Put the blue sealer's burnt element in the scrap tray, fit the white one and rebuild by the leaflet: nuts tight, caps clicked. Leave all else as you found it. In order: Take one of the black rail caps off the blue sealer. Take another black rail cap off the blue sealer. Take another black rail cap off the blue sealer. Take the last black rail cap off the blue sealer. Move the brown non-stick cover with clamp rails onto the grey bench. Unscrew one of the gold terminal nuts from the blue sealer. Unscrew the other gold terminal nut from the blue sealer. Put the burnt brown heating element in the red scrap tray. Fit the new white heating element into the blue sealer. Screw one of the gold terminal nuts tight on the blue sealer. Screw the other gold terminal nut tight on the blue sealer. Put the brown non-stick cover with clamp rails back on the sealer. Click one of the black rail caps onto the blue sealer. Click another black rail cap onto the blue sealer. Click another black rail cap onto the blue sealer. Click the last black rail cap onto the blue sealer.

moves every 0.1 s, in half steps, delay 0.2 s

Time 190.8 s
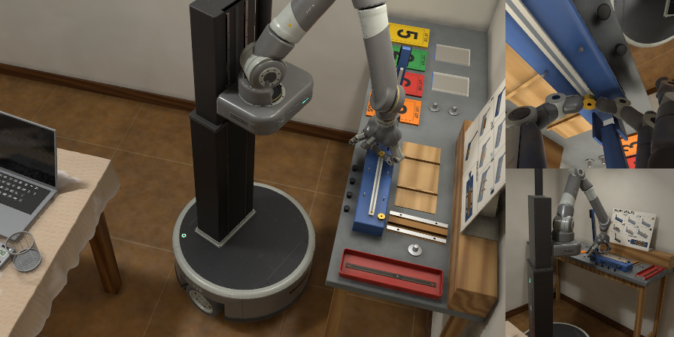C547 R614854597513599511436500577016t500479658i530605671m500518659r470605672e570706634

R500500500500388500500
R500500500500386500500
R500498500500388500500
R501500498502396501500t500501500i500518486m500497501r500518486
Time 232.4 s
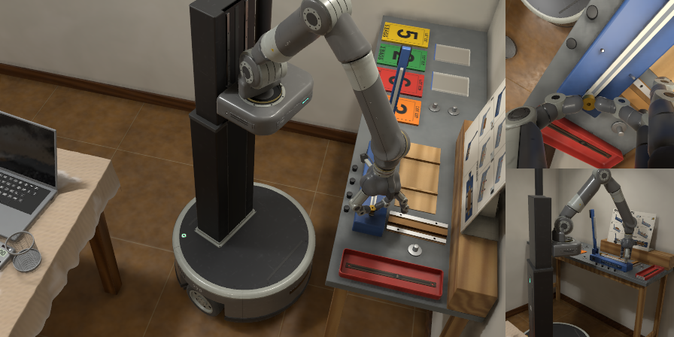C547 R598853539499600500593501536014t500479657i530603673m500517660r470594676e551706578

hold
hold
R498500499501548498500
R498500499501596498500
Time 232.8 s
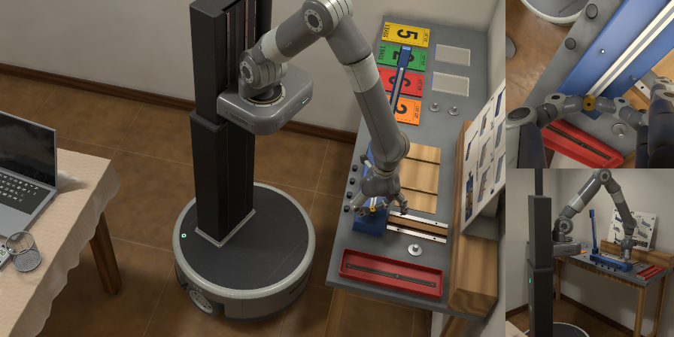C547 R599854539499600500593501536014t500479657i530603673m500517659r470594676e551707577

R498500499500614500500
R498500499499616502500
R498500499500616500500
R498500499500614500500
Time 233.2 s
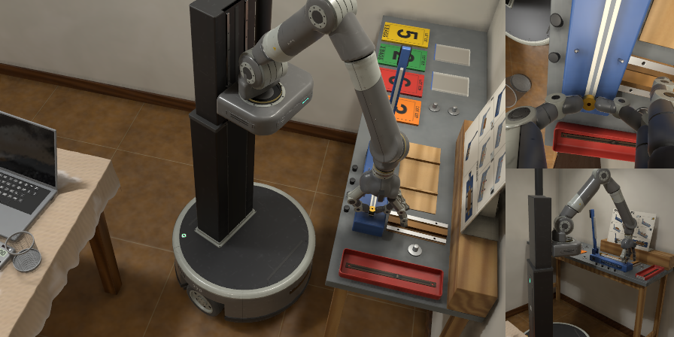C547 R599854539500600500598500479014t500479657i530603673m500517659r470594676e555707580

R498500499500614500500
R498500499500614500500
R497500501498614499500
R499500502498614499500
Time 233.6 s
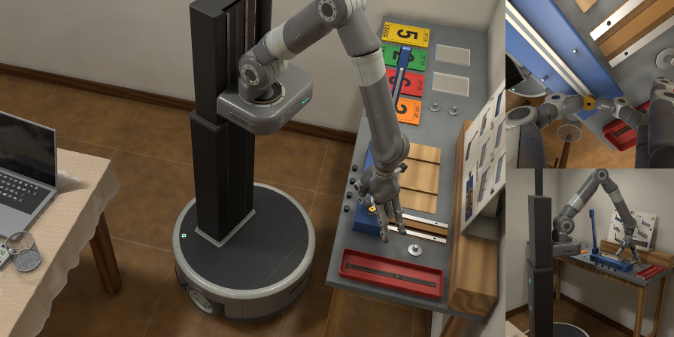C547 R598854538500600500545500411014t500479657i530603673m500517659r470594676e561707587

R499500502500614500500
R499500502500612500500e538512537
R499500502500612500500
R499500502500606500500t500506498i500504498m500490496
